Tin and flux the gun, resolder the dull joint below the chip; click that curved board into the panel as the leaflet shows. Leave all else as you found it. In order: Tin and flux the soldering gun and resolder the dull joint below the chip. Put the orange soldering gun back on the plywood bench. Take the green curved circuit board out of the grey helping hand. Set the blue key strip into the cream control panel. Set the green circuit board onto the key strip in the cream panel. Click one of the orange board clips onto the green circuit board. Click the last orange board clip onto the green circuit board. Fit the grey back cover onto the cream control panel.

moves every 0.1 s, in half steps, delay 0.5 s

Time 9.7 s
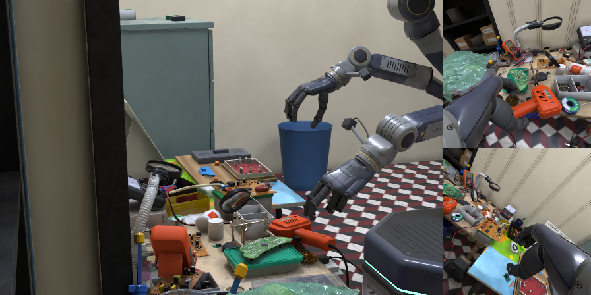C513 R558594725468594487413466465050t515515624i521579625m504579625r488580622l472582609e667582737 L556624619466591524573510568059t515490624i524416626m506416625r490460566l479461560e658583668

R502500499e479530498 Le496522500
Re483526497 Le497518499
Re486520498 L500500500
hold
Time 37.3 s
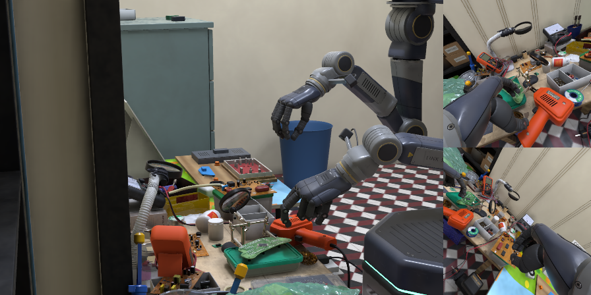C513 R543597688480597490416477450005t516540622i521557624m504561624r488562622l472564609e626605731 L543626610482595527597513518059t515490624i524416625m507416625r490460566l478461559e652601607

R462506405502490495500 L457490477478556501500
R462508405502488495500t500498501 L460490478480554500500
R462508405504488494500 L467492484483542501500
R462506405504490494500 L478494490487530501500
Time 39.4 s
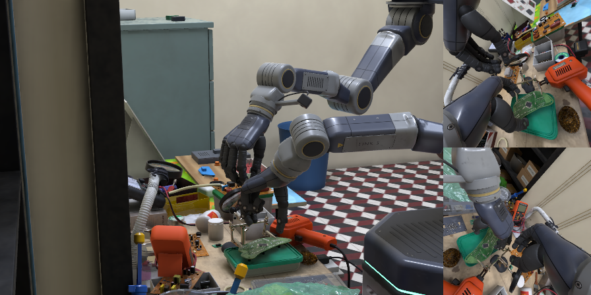C513 R516604615500600501432500427014t515532624i521561625m504561625r488562622l472564609e583570691 L524623598498600502574503433059t515490624i524416625m507416625r490460566l478461559e619574583

Rt500505500i500496500m500495500r500494500l500495500 L497510503t500501500i500499500m500499500
L494522507
Rt500505500i500495500m500495500r500494500l500494500 L492526508
R501504502t500505500i500495500m500495500r500494500l500494500 L492526508
R493534499500498500500t500505500i500495500m500495500l500495500 L494526507500498500500
R485566496t500505500i500495500m500495500 L494524507
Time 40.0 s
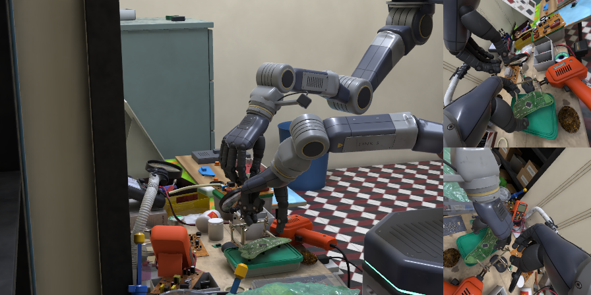C513 R515604615500600501432500427014t515533624i521561625m504561625r488562622l472563609e583570691 L524623598498600502574503433059t515490624i524416625m507416625r490460566l479461559e618575583

R489572500t501504498i500498499m500498499 L496524506
R498560505498498501500t501509497i499495498m500497499 L499522503
R504546509t501508497 L499512503
R506534513t500504499i500497499m500499500 L501502502
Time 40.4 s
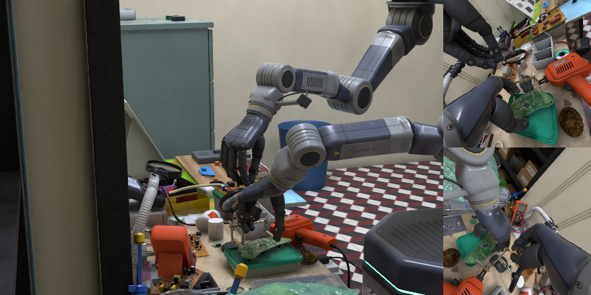C513 R515605615500600501432500427000t515539625i521555625m504554626r487553622l472555609e583570691 L522630600498600502574503433061t515491624i524415625m507416625r490460566l478461559e616576586

R506528513
R505524511
R503522507t501504499
R503526507r500495500l501496500
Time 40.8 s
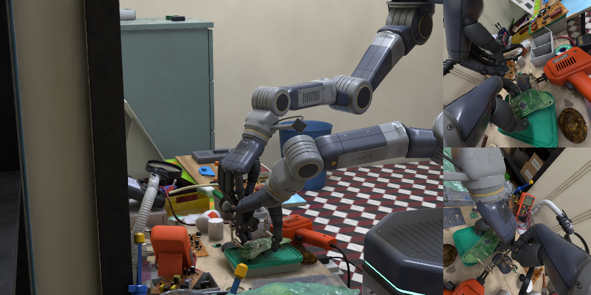C513 R513620615500600501433501426000t515543624i521553625m504551625r488551622l472553609e583572691 L521635600498600502575503433061t515491624i524415625m507416625r490460566l478461559e615577588

R504528509
hold
hold
Rt501504498l500499500
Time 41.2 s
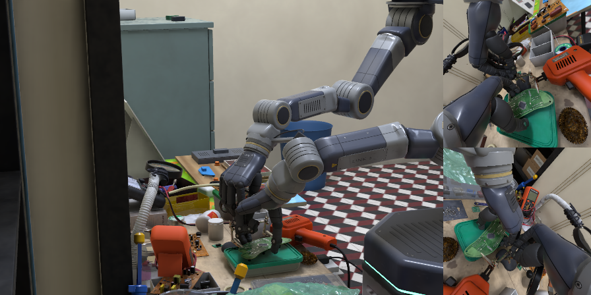C513 R514625617499600500433499426000t515543624i521552625m504551625r488551622l472553609e584574693 L521635600498600502575503433061t515491624i524415625m507416625r490460566l479461559e615577587

hold
Ri500500501 L498500501
hold
hold
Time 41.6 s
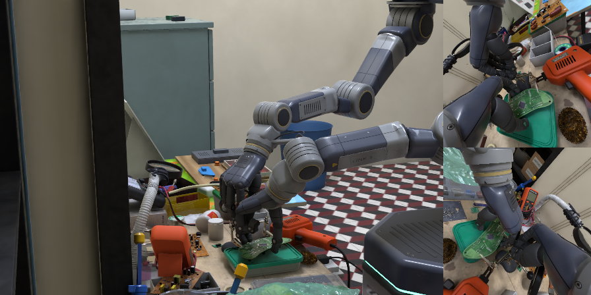C513 R513626616499600498433498426000t514541624i521550624m504550625r488546622l473549609e584574693 L521635600498600502575503433061t515491624i524415625m507416625r490460566l479461559e615577588

Ri500502500
hold
Lt500495500i500504500m500504500
Rt500504499 Li500505500m500505500
Lt500495500i500505500m500505500
Lt500496500i500505500m499500500
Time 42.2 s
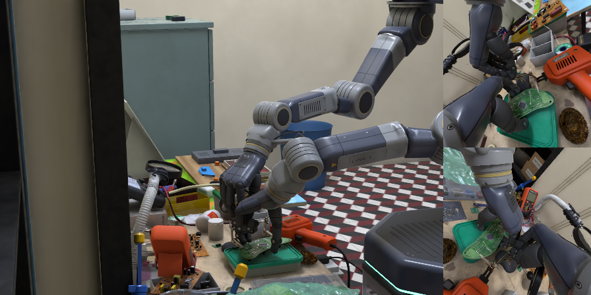C513 R513626616499600498433498426000t514541624i521550625m504550625r488546622l473549609e584574693 L521635600498600502575503434061t515491624i524415625m507416625r490460566l478461559e615576588

Lt500496500i499500500m500499500
Lt500497500i500501500m500503500
Lt501490499i500506500m500507499r500500498l500500498
Lt501483497i499511499m500510498r500500497l501500497
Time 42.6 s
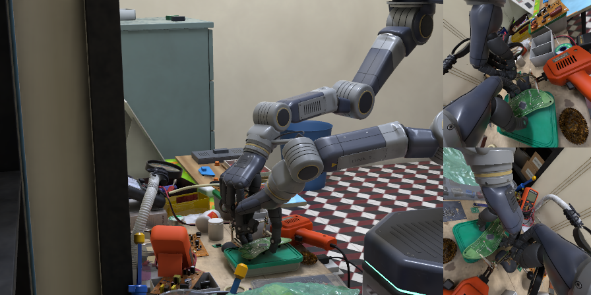C513 R513626616499600498433498426000t514541624i521550624m504550625r488546622l473549609e584574693 L521635601498600502575503433052t515486624i524419625m507419625r490460566l478461559e615576588

Lt501481497i499511499m500510498r500500497
Lt501483497r500500497l501499497
Lt501491499i500503500m500505499r500500497
Rt501503499 L504508498500504500500t501493499i500503499m500506499r500500497l500500498
L508508494500506500500t501492499r500499497l500500498
L509508491499510498500
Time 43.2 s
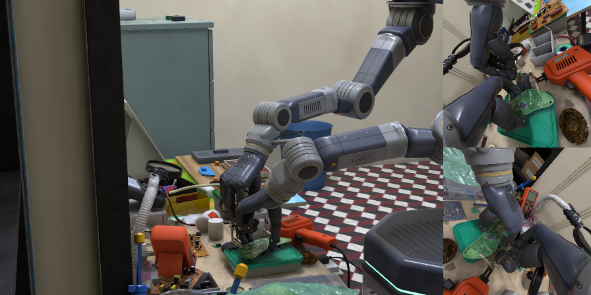C513 R513626616499600498433498426000t514541624i521550624m504550625r488546622l473549609e584574693 L521634600497600502575504433046t515483624i524422625m506422625r490460564l479461557e615576588

Ri501502501 L510508489499512498500t500491498i500506499m499508498r500499498l500499499
L511508486499512498500
L511508486497512499500t499491498i499510499m500511498r500499498l500499499
L510508483497508499500e495490493
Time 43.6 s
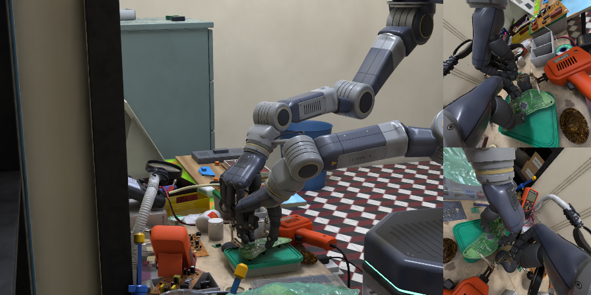C513 R513626616499600498433498425000t514541624i521550624m504550625r488546622l473549609e584574693 L521634600497600502573504432038t516477623i523425625m507422625r490460561l479460554e615576587

L511508480
R507526510 L511508480t499490497m500512497r499499499l500499499
L509508485
L506508489
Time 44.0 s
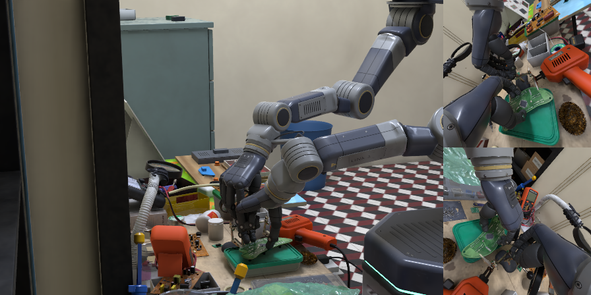C513 R513626616499600498433498426000t514541624i522550624m504550625r488546622l473549609e584574693 L522634599497600503568504427038t518474623i523422625m506420625r490459558l478459553e613575587

hold
hold
hold
R508518508 Lm500510498r500499499
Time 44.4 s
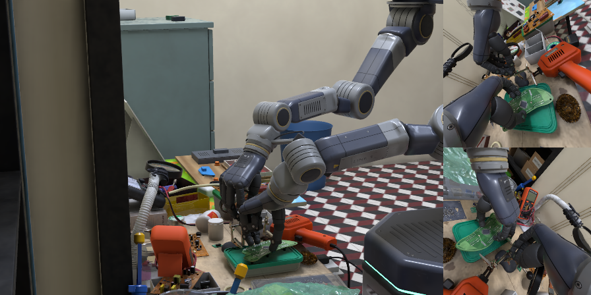C513 R513626616499600498433498426000t514541624i522550624m504550625r488546622l473549609e584574693 L523634595497600503566504425038t517476623i523424625m506421625r490458557l478458552e614574586

R508508508 Lt499494499i500504499m500506498r500500501l501501501
R505496502 Lt499506501i500497500m500499500r501503504l501501503
R502480495t500503499 Lt498513501i500492500m500494500r501503507l501502504
R499450487i499499500r500504500l499502500 Lt498515501i500491500m500493500r500501507l501502506
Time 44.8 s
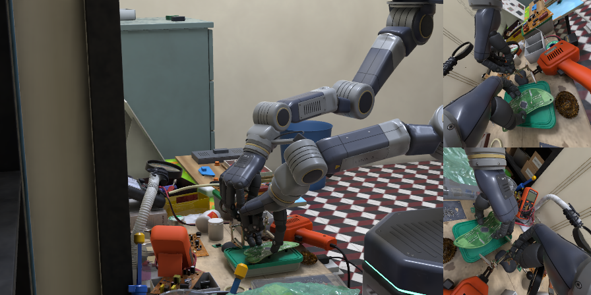C513 R513626616499600498433498426000t514541624i522550624m504550625r488546622l473549609e584574693 L524634594497600503566504425038t517476623i523424625m506422625r490458557l478458551e614574586

R496424486l500504500 Lt498518501i501491500
R507410495t500503499 Lt499509500i500497500m500498500r500500503l500501504
R514408502l500502500 Lt500501500l500500502
R513442505 L500498504500498500500t500498500i500501500r500500501
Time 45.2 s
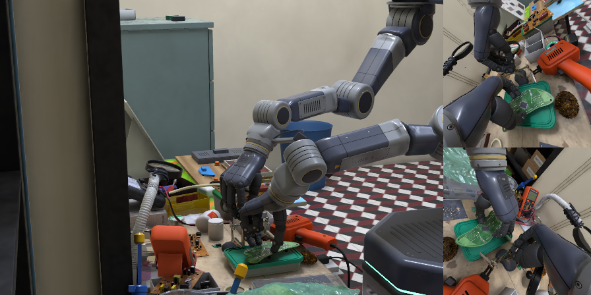C513 R514624616500600500433500426000t514542624i522553625m504550625r488546622l473549609e584573692 L523634594497600503566504425041t517477623i523422625m506420625r490460561l479459554e614574586

L501500506500494500500
R501500502i500498499 L501502506500492500500t500499500
Rt501504499 L500502504500492500500
L502500504500494500500
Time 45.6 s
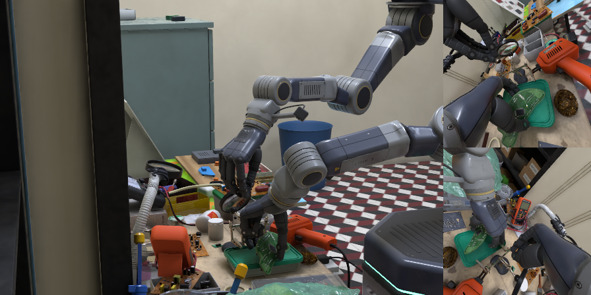C513 R515606615500600500433500426000t514542624i521552625m504551625r488550622l473553609e583570691 L524635594498600502566503425063t515493624i524415625m506415625r490460566l479461560e614574586

hold
L501498502
hold
L500498500t500501500i500499500m500498500
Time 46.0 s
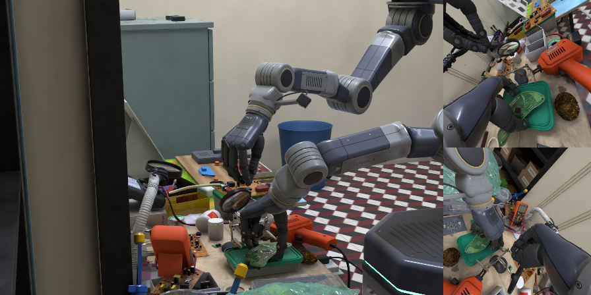C513 R515604615500600501433500426000t514542624i521552625m504551625r488550622l473553609e583570691 L524636595498600502570503429061t515491624i524415625m506415625r490460566l479461560e615575586

L498498495500490500500
Rt501504499i499497499 L496498491498480501500
L498500490498476501500
L498498490501474502500
L497498488500474500500
Rt501504499 L495498489500476500500
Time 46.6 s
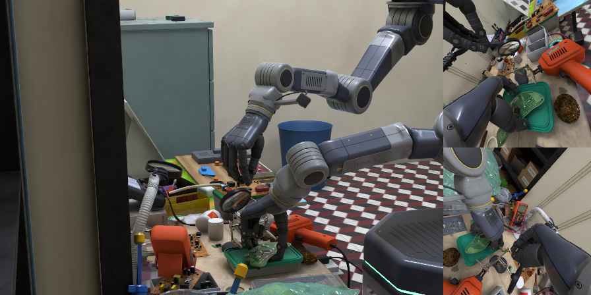C513 R515604615500600500433500426000t514543624i522552625m504551625r488550622l473553609e583570691 L524636595498600502571503429061t515491624i524415625m506415625r490460566l479461560e616575586

L498498495500486500500
hold
hold
hold
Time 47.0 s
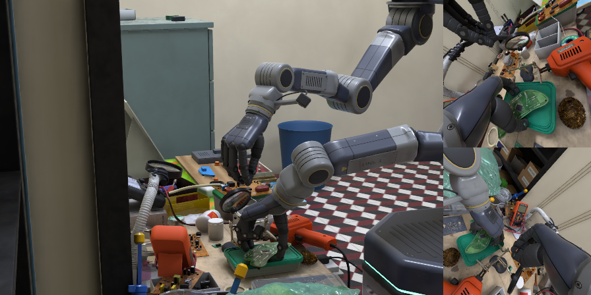C513 R515604615500600500433500426000t514543624i521552625m504551625r488550622l473553609e583570691 L523636593497600502582503443063t515492624i524414625m506414625r490460566l479461560e619578585

Rt501503499
Ri500498499 L503498501
hold
hold
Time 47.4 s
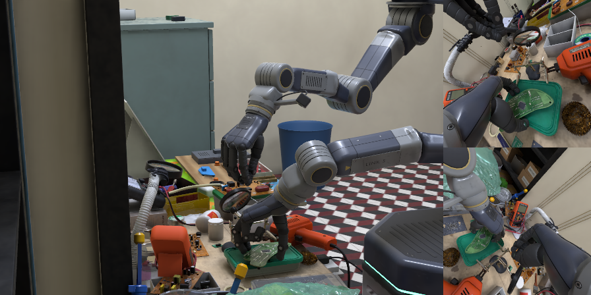C513 R515604615500600500433500426000t514543624i521552625m504551625r488550622l473553609e583570691 L522636591497600502588503452063t515492624i524414625m506413625r490460566l479461560e621579585

hold
Lt500495500i500506500m500505500
hold
Rt501504499i500497499 Lt500495500i500505500m500505500
Lt500496500i500505500m500505500
Lt500496500i500505500m500505500
Lt500499500i499500500m500500501
Lt501496500i499500500m500499500r500500498l500500498
Lr500500497
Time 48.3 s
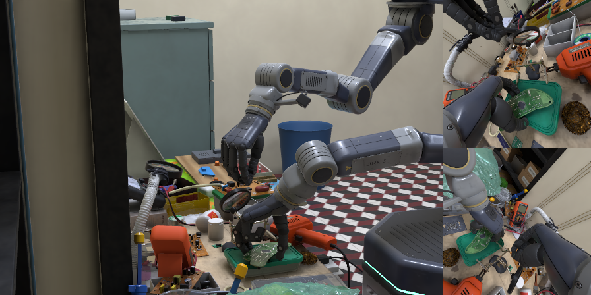C513 R515604615500600500433500426000t514543624i521553625m504551625r488550622l473553609e583570691 L522636591497600502588503452054t515488624i524419625m506418625r490460566l479461560e621579585

Li500502500m500502499l500500497
Lr500499498
R504498509500502500500t501503499 Lt500497500r500499498
R509496520498502501500 L501494502
R519496542497504503500 L501484502l500499499
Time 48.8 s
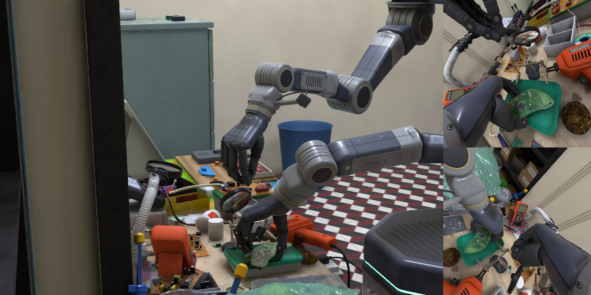C513 R515604615500600500433500426000t514543624i522553625m504551625r488550622l473553609e583570691 L522636591497600502588503452052t515487625i523420625m506419625r490460564l479461558e621579585

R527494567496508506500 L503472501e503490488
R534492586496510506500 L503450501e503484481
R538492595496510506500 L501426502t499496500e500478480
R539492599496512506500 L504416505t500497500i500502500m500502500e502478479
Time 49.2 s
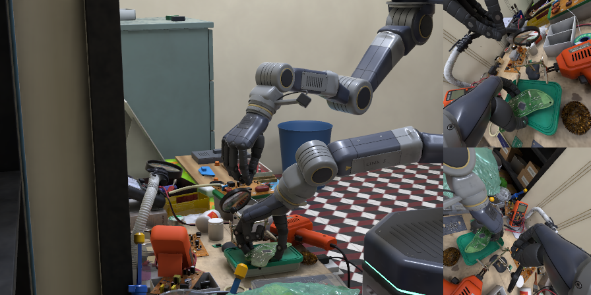C513 R516604617500600500433500426000t514543624i522553625m504551625r488550622l473553609e583572692 L522636591497600502588503452052t515487625i523421625m506420625r490459562l479461556e621579585

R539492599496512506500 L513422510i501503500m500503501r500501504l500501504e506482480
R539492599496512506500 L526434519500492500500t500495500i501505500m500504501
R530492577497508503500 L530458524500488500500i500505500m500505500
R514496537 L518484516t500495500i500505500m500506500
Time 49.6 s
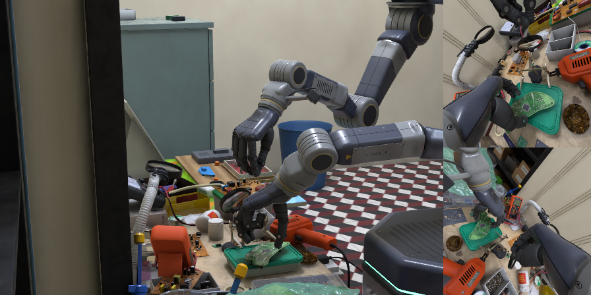C513 R522602633494600497428494431000t514543624i522553625m504551625r488550622l473553609e592588703 L522625591497600501588503452047t515484625i523422625m506421625r490459562l478460556e622576581

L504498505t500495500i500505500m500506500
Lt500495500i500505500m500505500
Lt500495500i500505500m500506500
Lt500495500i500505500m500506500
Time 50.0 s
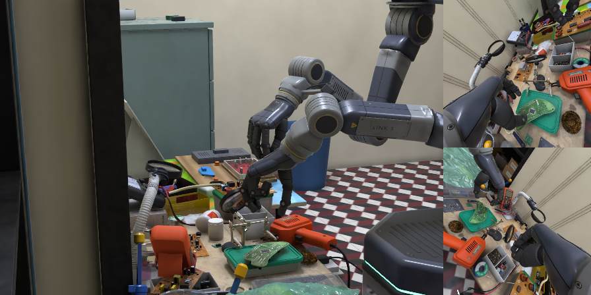C513 R530600653489599494423487437000t514543624i522553625m504551625r488550622l473553609e602598715 L527611595496600501590504457038t515480625i524427625m506426626r490460565l478461559e627575578

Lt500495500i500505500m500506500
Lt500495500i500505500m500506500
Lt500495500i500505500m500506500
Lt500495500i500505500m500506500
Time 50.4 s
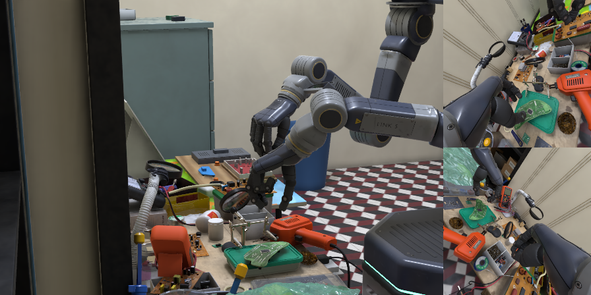C513 R530600654490599494423488437000t514543624i522553625m504551625r488550622l473553609e602598715 L527611595497600501590503457026t515474625i524434625m506433626r490460566l478461560e627575578

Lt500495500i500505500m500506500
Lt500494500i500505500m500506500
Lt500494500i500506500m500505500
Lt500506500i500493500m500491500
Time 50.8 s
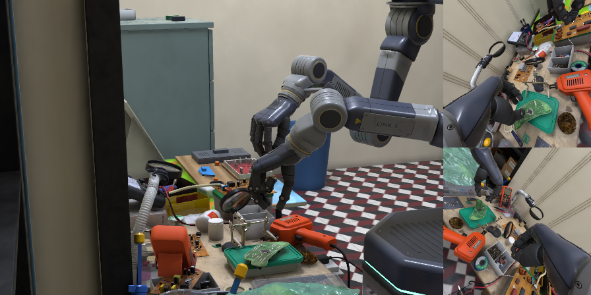C513 R530600654490599494423488437000t514543624i522553625m504551625r488550622l473553609e602598715 L527611595497600501590503457012t515468625i524440625m506441626r490460566l478461560e627575578

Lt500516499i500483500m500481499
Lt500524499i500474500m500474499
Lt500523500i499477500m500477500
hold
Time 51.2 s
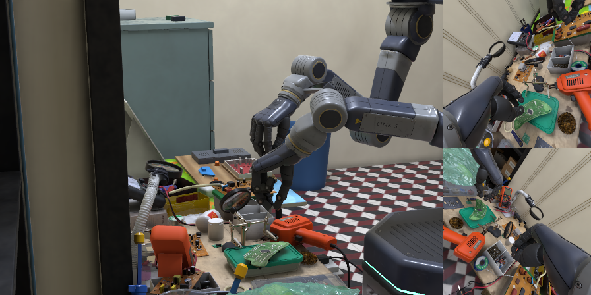C513 R530600654490599494423488437000t514543624i522553625m504551625r488550622l473553609e602598715 L527611595497600501590503457000t515461625i524446626m506448626r490460566l478461560e627575578

Li500494499m500493500
hold
hold
hold
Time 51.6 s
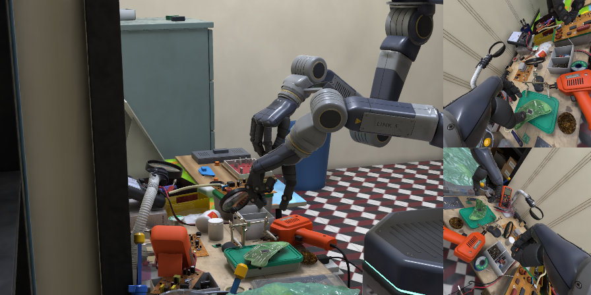C513 R530600654490599494423488437000t514543624i522553625m504551625r488550622l473553609e602598715 L527611595497600501590503457047t515484624i524421626m506422625r490460566l478461560e627575578

hold
L500506500
L491522495
L486536493
L485542491
L485542491
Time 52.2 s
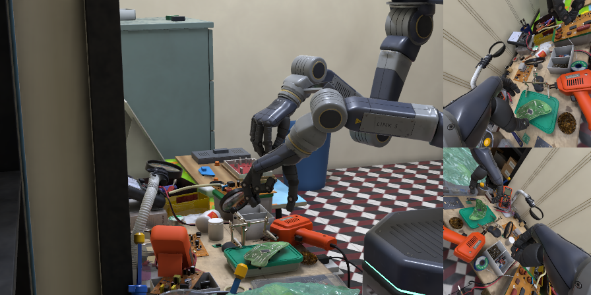C513 R530600654490599494423488437000t514543624i522553625m504551625r488550622l473553609e602598715 L527611595497600501590503457061t515491625i524415625m506415625r490460566l478461560e627575578

L485542491
L489540494
L494538496
L497536499
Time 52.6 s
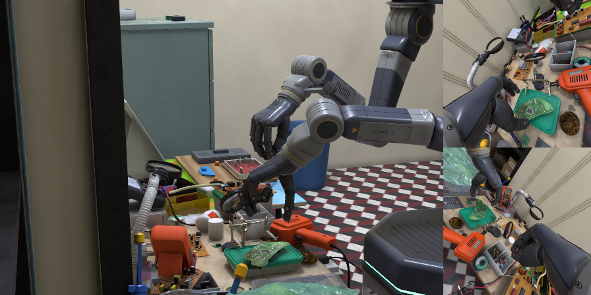C513 R530601654490599494423488437000t514543624i522553625m504551625r488550622l473553609e602598715 L525618593497600501590503457061t515491625i524415625m506415625r490460566l478461560e625576580

L500532500
L501528502
L501524502
L500516500
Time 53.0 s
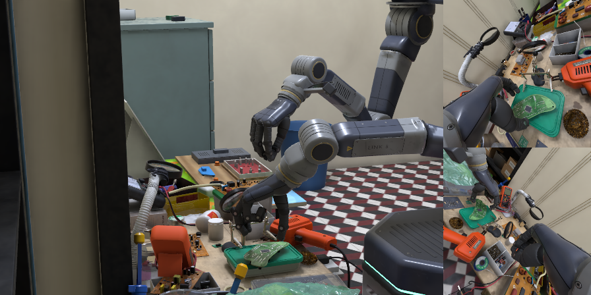C513 R530600654490599494423488437000t514543624i522553625m504551625r488550622l473553609e602598715 L522628592497600501590503457061t515491625i524415625m506415625r490460566l478461560e623577583

hold
L501500502
hold
hold
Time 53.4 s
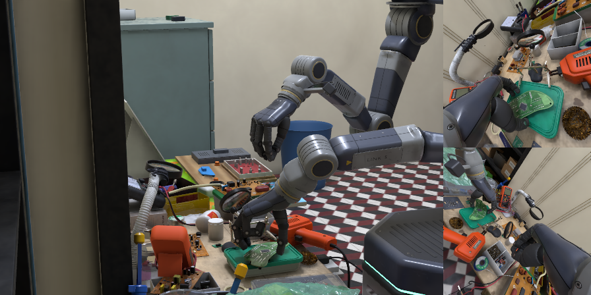C513 R530600654490599494423488437000t514543624i522553625m504551625r488550622l473553609e602598715 L522635592497600501590503457061t515491625i524415625m506415625r490460566l478461560e622579585

Lt500494500i500506501m500505500
hold
Li500505500m500505500
Lt500501500i500500499m500505500
Lt500497500i500502500m500501500
Lr500499498l501500498
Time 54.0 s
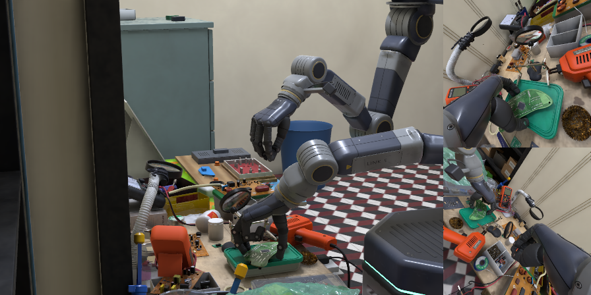C513 R530600654490599494423488437000t514543624i522553625m504551625r488550622l473553609e602598715 L522636592497600501590503457060t515491625i524416625m506415625r490460566l478461560e622580585

Lt500495499
Lr500500497l500500497
L501496502i499503499m500502499r500500498
L501492502
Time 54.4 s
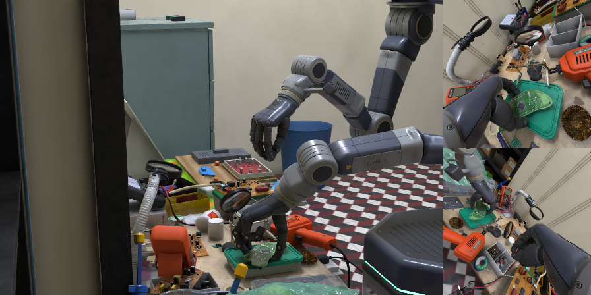C513 R530600654490599494423488437000t514543624i522553625m504551625r488550622l473553609e602598715 L522636592497600501590503457053t515488625i524420625m506420626r490460566l478461560e622580585

L502488499l500499499e501492493
L502484499
L500484500
L501490502
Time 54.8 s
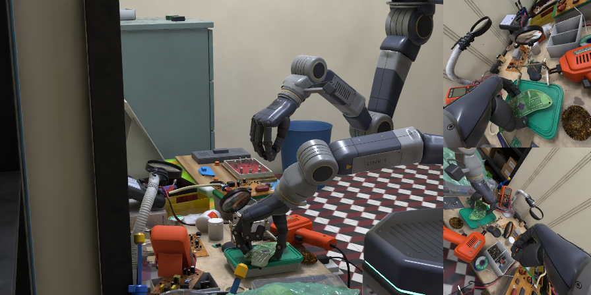C513 R530600654490599494423488437000t514543624i522553625m504551625r488550622l473553609e602598715 L522636592497600501590503457052t515487624i524420626m506419626r490460563l479461557e622580585

hold
hold
R507498516498502501500 L501490502
R515496535497504503500 L501478502
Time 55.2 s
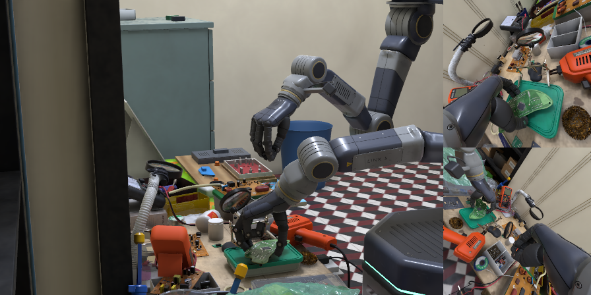C513 R530600654490599494423488437000t514543624i522553625m504551625r488550622l473553609e602598715 L522633591497600501590503457052t515487624i523421625m506420625r490459562l478460556e622578584

R524494559496506506500 L500462500
R531492580496510506500 L500450500
R540492594496512506500 L503436503
R542490600496512506500 L506430504
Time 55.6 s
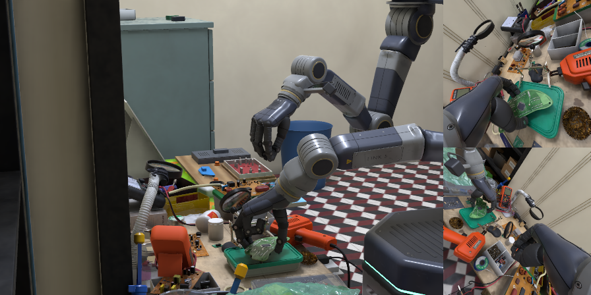C513 R530600654490599494423488437000t514543624i522553625m504551625r488550622l473553609e603598716 L522633592497600501590503457052t515487624i523421625m506420625r490459562l478460556e623578584

R541490602494512507500 L516436511500496500500e511486480
R541492602494512507500 L527444521500492500500
R541492602496510506500 L549456535502484499500
R540492600496510506500 L565470548502476499500
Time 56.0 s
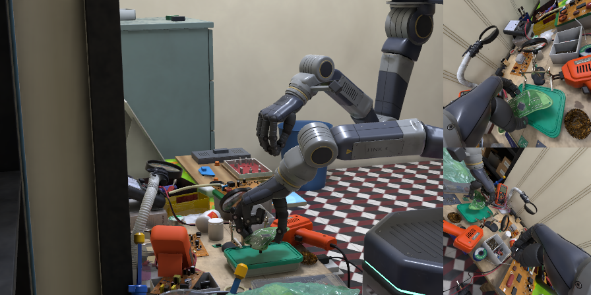C513 R536599669485598492420483443000t514543624i522553625m504551625r488550622l473553609e614603724 L522624592497600501590503457052t515487624i523421625m506420625r490459562l478460556e623576581

R542492600494512507500 L574478553500472500500
R542492600494512507500 L578480557500472500500e555536515
R539492597496512506500 L579482559499474498500
R534492588496512506500 L578484557499474498500
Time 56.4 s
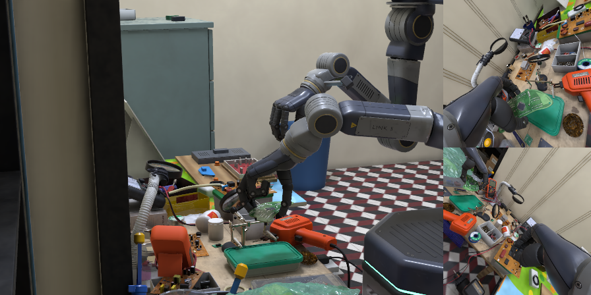C513 R544597691478597489416476451000t514543624i522553625m504551625r488550622l473553609e631605733 L526611595496600501592504461052t515487624i523421625m506420625r490459562l478460556e628576578

R527496565498508505500 L578484557501474497500
R517498543499504503500 L575482556501474497500
R507498521 L568486551499476498500e520526530
L558488542499480498500
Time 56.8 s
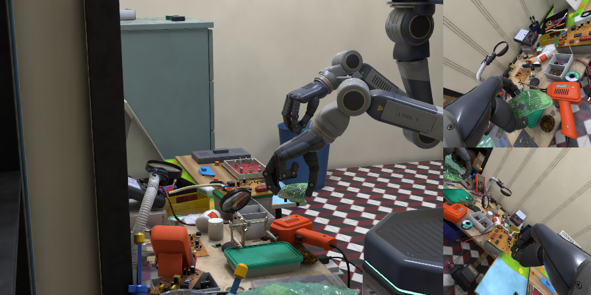C513 R553595713472595487414469460000t514543624i522553625m504551625r488550622l473553609e650603736 L543606607496600501598505481052t515487624i523421625m506420625r490459562l478460556e641584581

L540492530499488498500
R503500501 L525496517499492498500
L513498510
hold
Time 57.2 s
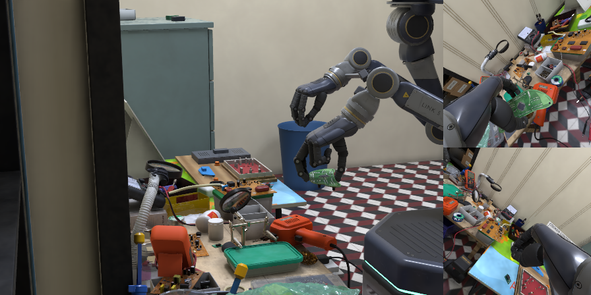C513 R557594725468594487413466465000t514543624i522553625m504551625r488550622l473553609e656601735 L559602619496600500600504501052t515487624i523421625m506420625r490459562l478460556e648592589

hold
hold
hold
L500500500
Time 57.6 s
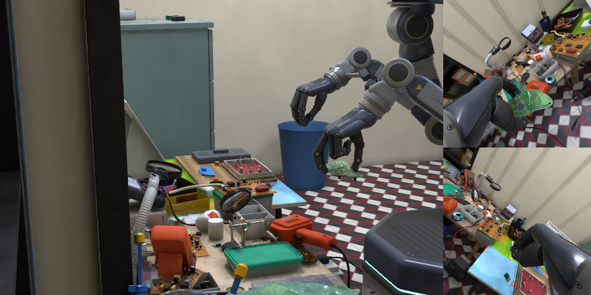C513 R558594726469594487413466465000t514543624i522553625m504551625r488550622l473553609e656601735 L567600625496600500599504511052t515487624i523421625m506420625r490459562l478460556e649594593

L500502500
hold
hold
hold
B498497500
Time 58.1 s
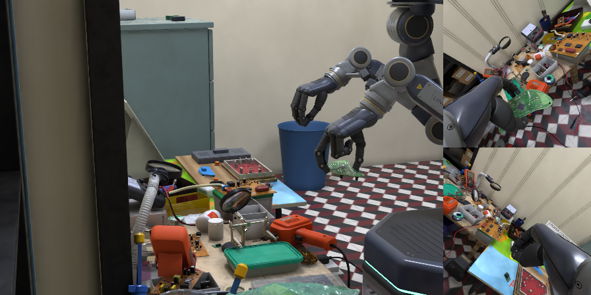C513 R558594726469594487413466465000t514543624i522553625m504551625r488550622l473553609e656601735 L567600625496600499599504510052t515487624i523421625m506420625r490459562l478460556e649594593

B493489500
B487477500
B480465499
B475456499
B471451499
